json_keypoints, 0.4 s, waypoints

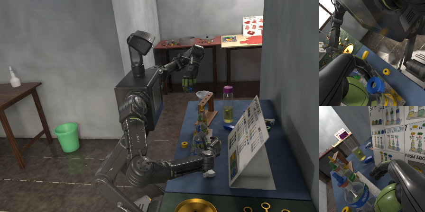R 337 -111 925, -52 78 -34, 83 55 0, 74, tips 15 2 125, 24 91 125, 6 91 125, -10 40 66, -21 40 60. L 242 205 1086, 0 0 -100, 35 94 0, 28, tips 15 -25 124, 24 -69 125, 6 -68 125, -10 -42 56, -22 -42 51. Base. Camera 408 -1219 1642, -22 89 -41, 98 19 -11
{"right": {"points": [399.0, -204.9, 966.6, 297.6, -137.0, 925.3, 375.9, -85.0, 925.6], "thumb": [15.2, 2.3, 124.7], "index": [23.8, 91.1, 125.3], "middle": [6.3, 91.4, 125.3], "ring": [-9.7, 40.3, 65.9], "little": [-21.3, 39.5, 59.7]}, "left": {"points": [241.6, 205.4, 1206.3, 250.2, 227.8, 1086.3, 233.4, 183.0, 1086.3], "thumb": [15.4, -25.3, 123.9], "index": [23.5, -68.8, 125.3], "middle": [6.0, -67.6, 124.7], "ring": [-9.9, -42.3, 56.1], "little": [-21.7, -41.9, 50.6]}, "base": [0.0, 0.0, 0.000]}

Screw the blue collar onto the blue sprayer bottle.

{"right": {"points": [378.8, -174.7, 952.9, 277.6, -106.7, 911.3, 355.7, -54.9, 911.5], "thumb": [15.2, 2.4, 124.7], "ring": [-9.7, 40.3, 65.4], "little": [-21.1, 39.5, 59.7]}, "left": {"points": [270.3, 91.5, 1210.5, 275.3, 106.7, 1090.4, 265.1, 74.9, 1090.6], "thumb": [17.3, -45.5, 117.7], "index": [22.5, -56.4, 122.2], "middle": [6.3, -57.5, 120.8], "ring": [-10.4, -41.8, 56.8], "little": [-21.4, -41.9, 50.5]}, "base": [0.0, -0.1, 0.000]}
